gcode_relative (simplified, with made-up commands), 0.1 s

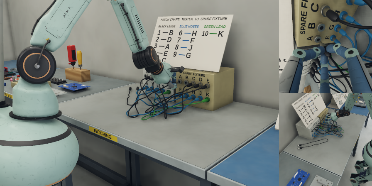R 528 -118 114, 82 15 -55, -57 21 -79, 8, tips 0 -10 145, 12 4 145, -12 4 145. Base. Camera -468 -923 415, 68 69 -26, 70 -71 -4

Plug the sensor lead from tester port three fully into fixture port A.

G91 G1 X3.2 Y-1.6 Z1.0 A0.0 B0.0 C0.0 S0.0
